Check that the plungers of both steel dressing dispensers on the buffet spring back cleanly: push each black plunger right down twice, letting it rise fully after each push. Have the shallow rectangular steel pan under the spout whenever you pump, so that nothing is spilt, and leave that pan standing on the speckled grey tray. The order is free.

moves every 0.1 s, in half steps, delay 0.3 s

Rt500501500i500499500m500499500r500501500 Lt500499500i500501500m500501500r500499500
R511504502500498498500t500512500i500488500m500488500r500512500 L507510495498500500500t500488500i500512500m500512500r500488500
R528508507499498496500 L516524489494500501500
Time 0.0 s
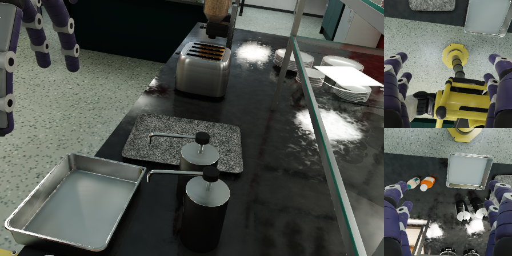C532 R437562373500600500509500600202t529383735i529616735m471616735r471384735e335500317 L402554486500600500491500400202t529617735i529383735m471383735r471617735e374502596

R552516515501496494500t500510499i500489499m500489499r500511499 L533544480488502502500t500490500i500511500m500511500r500489500
R575524520500494490500t500506499i500490499m500490499r500510499 L545560471484504503500t500494500i500511500m500511500r500489500e534534518
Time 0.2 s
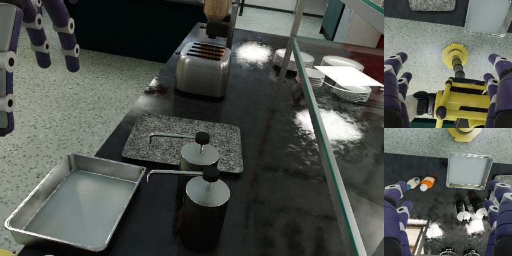C532 R437562373500600500509500600202t529384735i529615735m471615735r471385735e335500317 L402554485500600500491500400202t529616735i529384735m471384735r471616735e374502596

R590530522500492488500t500505500i500489500m500489500r500511500 L554574463480504504500t500495500i500511500m500511500r500489500e539542521
R592530523501492486500t500506500i500488500m500488500r500512500 L556578461478502502500t500494500i500511500m500511500r500489500e544548526
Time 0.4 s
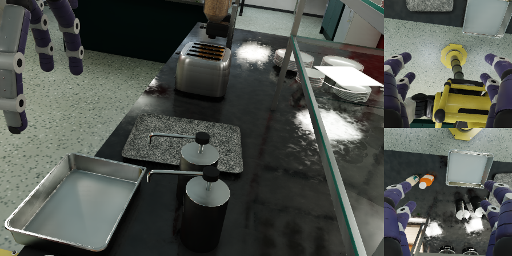C532 R441563374502600500508500600184t529395735i529605735m471605735r471395735e337500318 L404558484500600497491497400185t529605735i529395735m471395735r471605735e376504596

R594530525501492484500t500508500i500488500m500488500r500512500 L558580461476502502500t500493500i500511500m500511500r500489500e544554528
R594530525501492482500t500508500i500488500m500488500r500512500 L558578463476502502500t500492500i500511500m500511500r500489500e542556529
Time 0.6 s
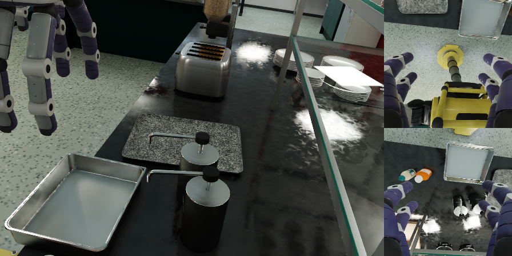C532 R450566376505600500505499600175t529398734i529599734m471599734r471401734e341502321 L410565480498600492489492401175t529602735i529401735m471401735r471599735e380507597

R597530527501492482500t500508500i500488500m500488500r500512500 L560580462474502501500t500492500i500511500m500511500r500489500e542560529
R596528525501492482500t500508500i500488500m500488500r500512500 L558580461474502501500t500492500i500511500m500511500r500489500e542562529
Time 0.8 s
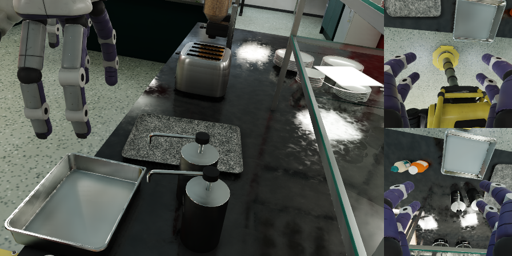C532 R460569379509600501502499600164t529402734i529591735m471591735r471408735e348505324 L416574475497599485489484402165t529598735i529408735m471408735r471593735e385512599

R597530527501492482500t500509500i500488500m500488500r500512500 L558582461476502501500t500491500i500511500m500511500r500489500e541564525
R597532527501492482500t500510500i500488500m500488500r500512500 L558580461476502501500t500491500i500511500m500511500r500488500e539564523
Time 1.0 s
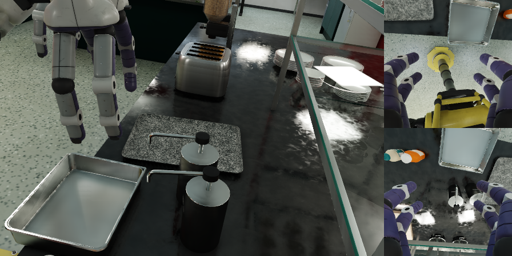C532 R471572381514599502498498600151t529408734i529584734m471584734r471416734e353508328 L422582470495597477488477403152t529592735i529415735m471415735r471585735e390517600

R596530525501492482500t500510500i500488500m500488500r500512500 L558580461474502501500t500491500i500511500m500511500r500488500e539566521
R598528524500492480500t500510500i500488500m500488500r500512500 L558582463474502501500t500491500i500512500m500512500r500488500e538568519
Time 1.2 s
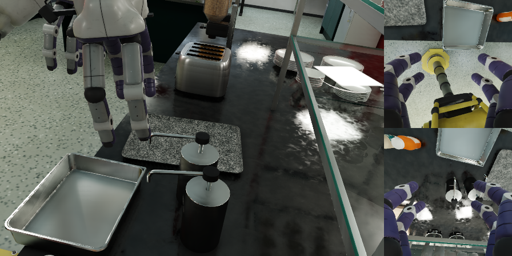C532 R481575384518598503495498600138t529413734i529577734m471577734r471423734e359512332 L428591466493595470487469406141t529588735i529421735m471421735r471579735e395523602

R596530525500492480500t500510500i500488500m500488500r500512500 L555584465476500501500t500490500i500512500m500512500r500488500e536568518
R598532524500492480500t500510500i500488500m500488500r500512500 L549588466478500500500t500490500i500512500m500512500r500488500e534568516
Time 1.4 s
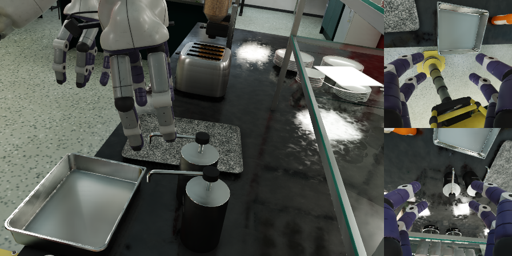C532 R492579387523597504491498600124t529420734i529569734m471569734r471431734e365516336 L434600461492592463486462409128t529581735i529428735m471428735r471572735e400529602

R598534522500492480500t500512500i500488500m500488500r500512500 L543592471482500499500t500490500i500512500m500512500r500488500e531566513
R592538523501494482500t500512500i500488500m500488500r500512500 L535594479484500499500t500489500i500512500m500512500r500488500e527562511
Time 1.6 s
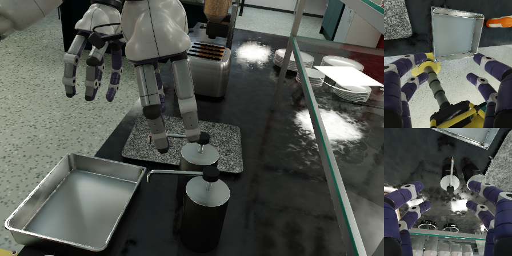C532 R502582390527596505488498599111t529426734i529562734m471562734r471438734e371521341 L440608456490589456485455412115t529576735i529435735m471435735r471565735e404536603

R575548520501494484500t500512500i500488500m500488500r500512500 L524592485487498498500t500488500i500512500m500512500r500488500
R558560516499496486500t500506500i500494500m500494500r500506500 L515590493491498498500t500488500i500506500m500511500r500495500
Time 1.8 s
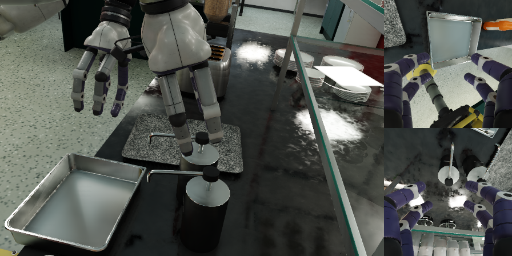C532 R513585393532595506484499599097t529432734i529555734m471555734r471445734e376527346 L445618452489586450485449415101t529569735i529442735m471442735r471557735e409543603

R536562507500498488500t500505500i500495500m500495500r500505500 L507576495t500488500i500506500m500506500r500494500
R519552503t500505500i500495500m500495500r500505500 L502560498t500487500i500504500m500503500r500496500e505522507
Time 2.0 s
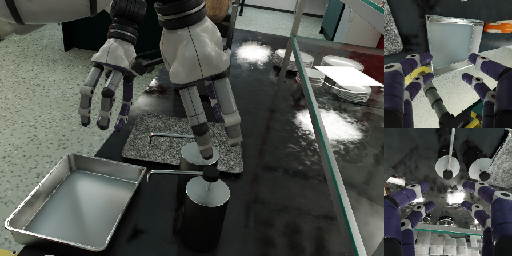C532 R523590395536593508481499598082t529441734i529548735m471548735r471452735e382533351 L449628450488584446484445418087t529562735i529449735m471449735r471550735e413549603

R504528499 L500532500498498498500t500499499i500503499m500503499r500497499e499508506
R498508498t500505500i500495500m500495500r500505500 L498514502t500494498i500512497m500511497r500488497
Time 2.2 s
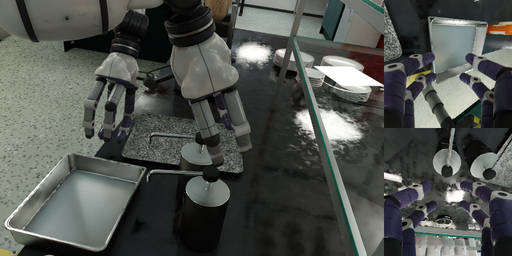C532 R528597397538592508480500598073t529445734i529543734m471543734r471457734e385538353 L450638449488583445484444419075t529554735i529454735m471456735r471546735e415555604

Rt500505500i500495500m500495500r500505500 Lt500499500i500501500m500501500r500499500
R500502500t500505500i500495500m500495500r500505500 L500500502t500491499i500508499m500507499r500492499
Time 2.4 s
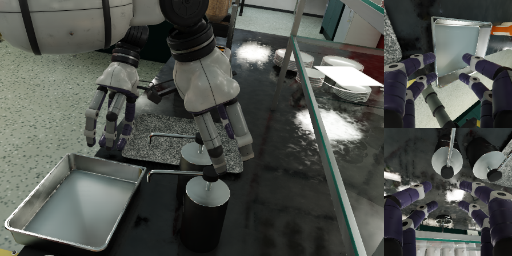C532 R530602397540591508480500598067t529448734i529540734m471540734r471460734e386540352 L450643449488582444485443419064t529546735i529457735m471457735r471543735e416557604

Rt500505500i500495500m500495500r500505500 Lt500487498i500514497m500513497r500486497
Rt500505500i500495500m500495500r500505500 Lt500498501i500496501m500496501r500504501
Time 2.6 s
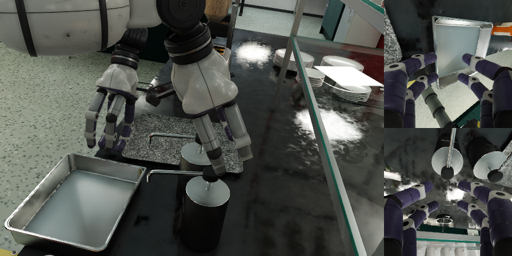C532 R530602397541591508480500598061t529451734i529538734m471538734r471462734e385540350 L450644449489582444485442420059t529546734i529462733m471463733r471538733e416558604

Rt500505500i500495500m500495500r500505500
Rt500505500i500495500m500495500r500505500 Lt500506502
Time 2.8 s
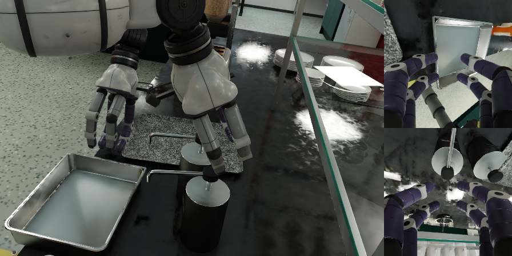C532 R530603397541591508480500598055t529454734i529535734m471535734r471465734e385539350 L450644449489582444485443420053t529542734i529463734m471464734r471536733e416558605

Rt500505500i500495500m500495500r500505500 Lt500502500
Rt500505500i500495500m500495500r500505500 Li500499500
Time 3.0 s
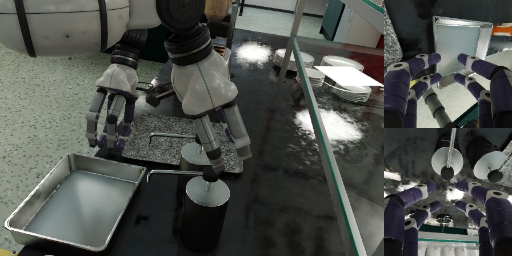C532 R530603397541591509480500598049t529457734i529532734m471532734r471468734e385539350 L450644449489582444485443420046t529538734i529466733m471467733r471533733e416558605

Rt500505500i500495500m500495500r500505500
Rt500505500i500495500m500495500r500505500
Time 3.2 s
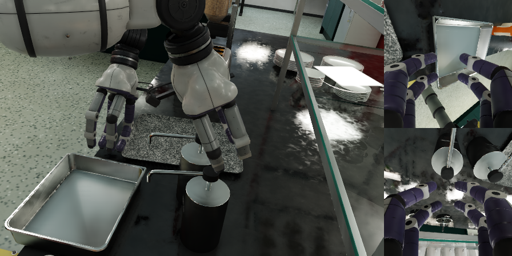C532 R530603397541591509480500598043t529460734i529529734m471529734r471471734e385539350 L450644449489582444485443419057t529541735i529459735m471459735r471541735e416558605

Rt500505500i500495500m500495500r500505500
Rt500505500i500495500m500495500r500505500
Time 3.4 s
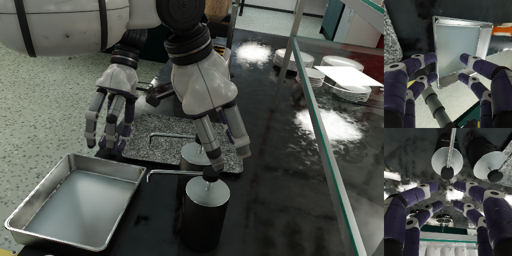C532 R530603397541591509480500598037t529464734i529526734m471526734r471474734e385539350 L450644449489582444485443419058t529542735i529458735m471459735r471542735e416558605

Rt500505500i500495500m500495500r500505500
Rt500505500i500495500m500495500r500505500
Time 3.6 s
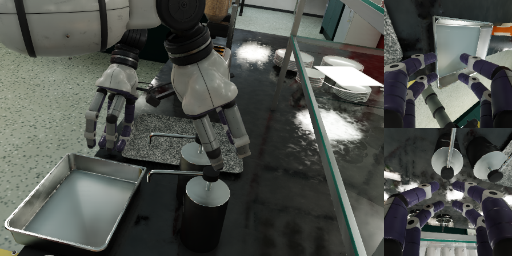C532 R530603397541591509480500598031t529467734i529523734m471523734r471477734e385539350 L450644449489582444485443419058t529542735i529458735m471459735r471542735e416558605

Rt500505500i500495500m500495500r500505500
Rt500505500i500495500m500495500r500505500
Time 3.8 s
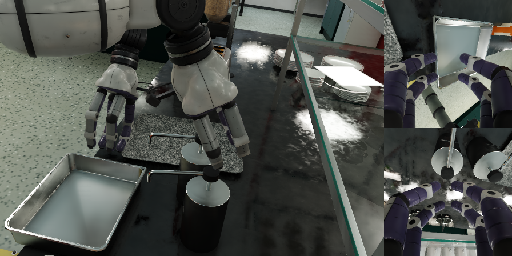C532 R530603397541591509480500598024t529470734i529520734m471520734r471480734e385539350 L450644449489582444485443419058t529542735i529458735m471459735r471542735e416558605

Rt500505500i500495500m500495500r500505500
Rt500505500i500495500m500495500r500505500
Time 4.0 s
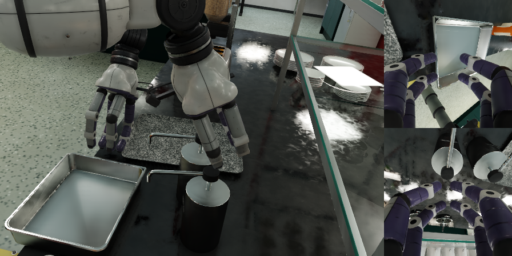C532 R530603397541591509480500598018t529473734i529517734m471517734r471483734e385539350 L450644449489582444485443419058t529542735i529458735m471459735r471542735e416558605

Rt500505500i500495500m500495500r500505500
Rt500505500i500497500
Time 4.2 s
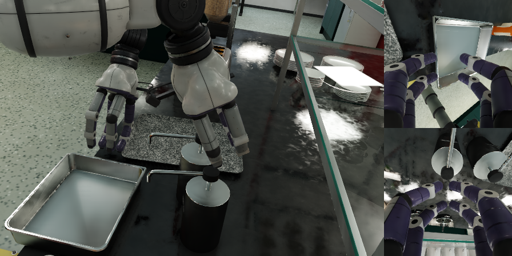C532 R530603397541591509480500598012t529476734i529514735m471514735r471486735e385539350 L450644449489582444485443419058t529542735i529458735m471459735r471542735e416558605

Rt500505500
Rt500505500 L500510500
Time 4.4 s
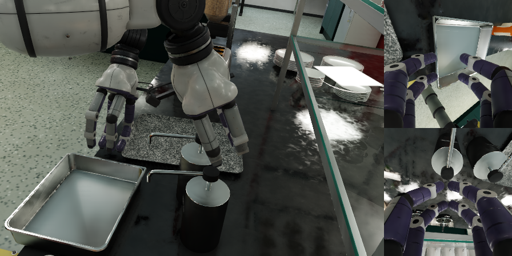C532 R530603397541591509480500598006t529479734i529511735m471512735r471488735e385539350 L450644449489582444485443419058t529542735i529458735m471459735r471542735e416558605

Rt500505500 L500526500
Rt500505500 L498540500
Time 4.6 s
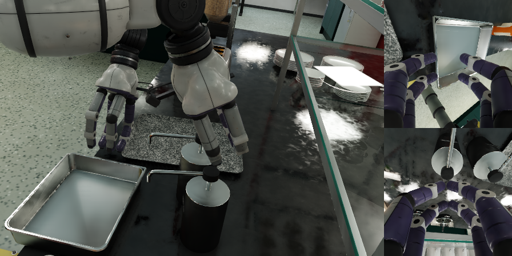C532 R530603397541591509480500598001t529483735i529509735m471511735r471489735e385539350 L450644449489582444485443419058t529542735i529458735m471459735r471542735e416558605

Rt500502500 L498546500
Rt500503498i500494498m500493497r500507497 L500546500t500495500i500505500m500505500r500495500
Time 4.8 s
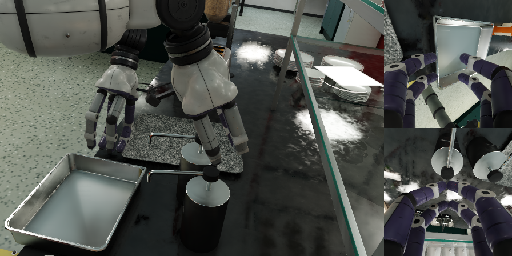C532 R530602397541591509480500598000t529485735i529509735m471511735r471489735e385539350 L450645449489582444485443419058t529542735i529458735m471459735r471542735e416558605

Rt500503498 L500544500e507512497
L500544498t500488500i500512500m500512500r500488500e507508495
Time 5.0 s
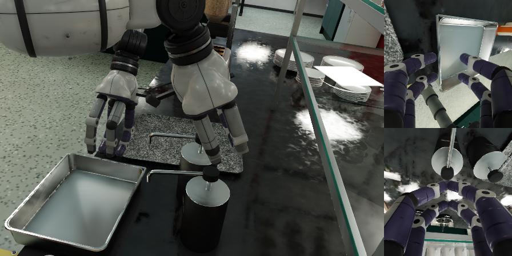C532 R530603397541591509480500598000t529487735i529510735m471511735r471489735e385539350 L450650449489582444485443419058t529542735i529458735m471459735r471542735e417560604

L500544498t500488500i500512500m500512500r500488500
L498542500t500488500i500512500m500512500r500488500
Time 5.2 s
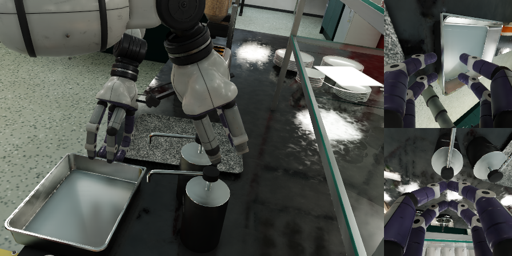C532 R530603397541591509480500598000t529487735i529509735m471511735r471489735e385539350 L450655449489582444485443419053t529539735i529460735m471461735r471540735e418562604

R500500500t500503499i500496498m500494498r500506498 L500536500t500489500i500512500m500512500r500488500
Rm500495498r500505498 L500524500t500495499i500508498m500508498r500492498
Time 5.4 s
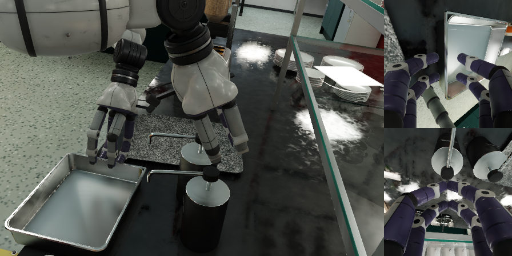C532 R530602397541591508480500598000t529487734i529509735m471511735r471489735e385539350 L450660449489582444485443419041t529533735i529466735m471467735r471534735e419563604

L500512500t500496500i500504500m500504500r500496500
L500502500t500494498i500508497m500508497r500492497
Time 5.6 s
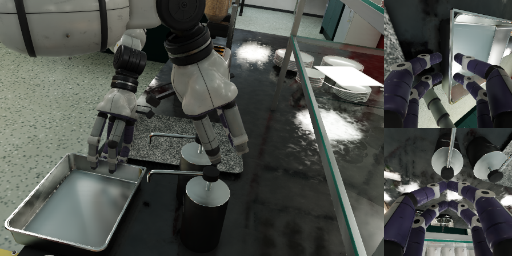C532 R530603397541591509480500598000t529487735i529509735m471511735r471489735e385539349 L450665449489582444485443420026t529525735i529474735m471474735r471526735e420565603

Rt500502499 Lt500488496i500517494m500517494r500483494
Lt500496501i500503501m500503501r500497501
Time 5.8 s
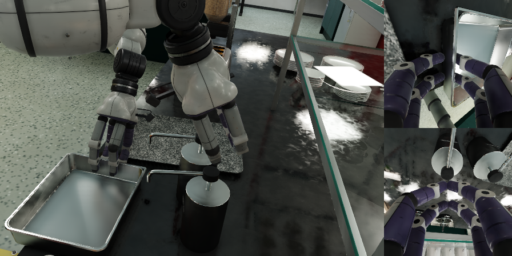C532 R530603397541591509480500598000t529487735i529509735m471511735r471489735e385539349 L450667449489582444485443420016t529521734i529479734m471480734r471521734e420567603

Lt500504502i500495503m500495503r500504502
Ri500497499m500496498r500504498 Lt500496498i500505498m500505498r500493497
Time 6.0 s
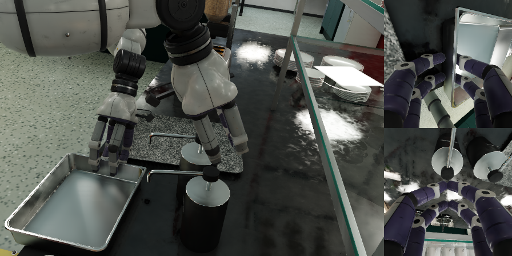C532 R530603397541591509480500598000t529487735i529509735m471511735r471489735e385539349 L450667449489582444485443420009t529517733i529483733m471483733r471517733e420567603

Lt500487493i500518491m500519491r500481491
Lt500479491i500530486m500530486r500470486
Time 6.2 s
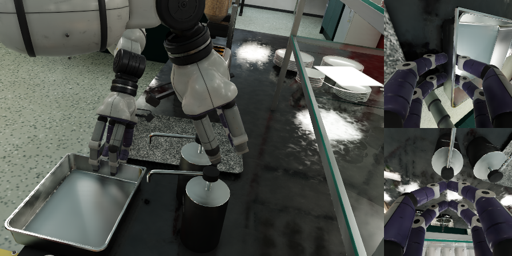C532 R529602397541591509480500598000t529487735i529509734m471511735r471489735e385539349 L450667449489582444485443419004t529516734i529486733m471486733r471516734e420567603

Rm500496498r500504498 Li500526488m500527488
Ri500497498
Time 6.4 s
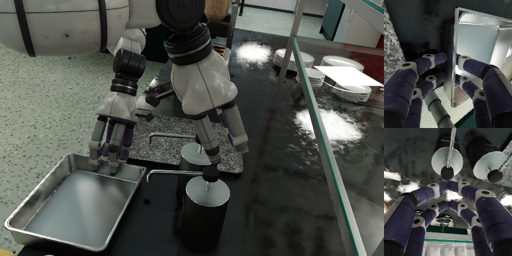C532 R530603397541591509480500598000t529487735i529509735m471511735r471489735e385539349 L450667449489582444485443419004t529515733i529486733m471486733r471515733e420567603

hold
hold
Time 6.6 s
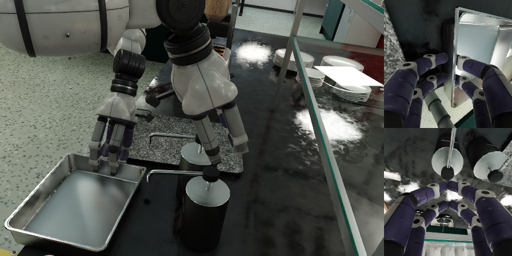C532 R530603397541591509480500598000t529487735i529509735m471511735r471489735e385539349 L450667449489582444485443419001t529514733i529487732m471487732r471514732e420566603

L502488502
Rm500497498r500503498 L505474503494496501500
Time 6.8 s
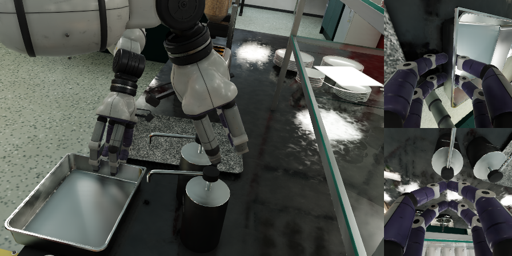C532 R529602397541591509480500598000t529487735i529509734m471511735r471489735e385539349 L450667449490583445484444419001t529513733i529487732m471487733r471513733e420566602

L516458507492490501500
L527450513490486502500e479488526
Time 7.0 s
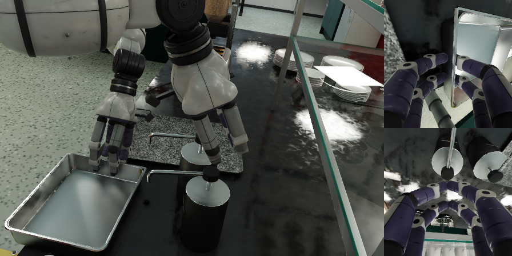C532 R529603397541591509480500598000t529487734i529509734m471511735r471489735e385539349 L450667449490583445484444418000t529513733i529487732m471487733r471513733e421565602

L537464515490480502500e479488526
L542486517492476501500e484494521
